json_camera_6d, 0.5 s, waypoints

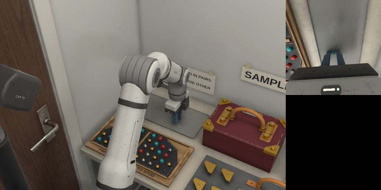R 137 96 1457, 5 76 65, 54 -57 62, 20. Camera 1849, -5 -76 -65
{"arm": {"position": [0.137, 0.096, 1.457], "rotation": [-0.839, -0.326, 0.436, 0.543, -0.568, 0.619], "gripper": 0.020}}

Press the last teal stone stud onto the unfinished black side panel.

{"arm": {"position": [0.137, 0.097, 1.458], "rotation": [-0.839, -0.326, 0.436, 0.543, -0.568, 0.618], "gripper": 0.000}}
